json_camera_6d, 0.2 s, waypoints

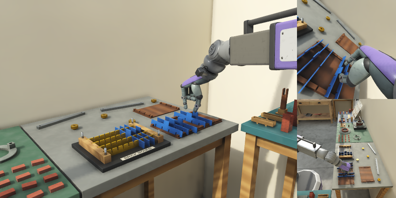R 150 29 923, 1 96 27, -63 -20 75, 14, tips 15 24 122, 15 68 123, 6 36 86, -8 32 78, -19 32 70. Base. Camera 337, -1 -96 -27
{"arm": {"position": [0.150, 0.029, 0.923], "rotation": [-0.776, 0.179, -0.604, -0.630, -0.203, 0.749], "gripper": 0.014, "thumb": [0.015, 0.024, 0.122], "index": [0.015, 0.068, 0.123], "middle": [0.006, 0.036, 0.086], "ring": [-0.008, 0.032, 0.078], "little": [-0.019, 0.032, 0.070]}, "base": [0.000, 0.000, 0.000]}

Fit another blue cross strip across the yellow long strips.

{"arm": {"position": [0.150, 0.045, 0.927], "rotation": [-0.776, 0.179, -0.604, -0.630, -0.204, 0.749], "gripper": 0.007, "thumb": [0.015, 0.029, 0.122], "index": [0.016, 0.064, 0.122], "middle": [0.006, 0.036, 0.087], "ring": [-0.008, 0.032, 0.077], "little": [-0.018, 0.033, 0.071]}, "base": [0.000, 0.000, 0.000]}
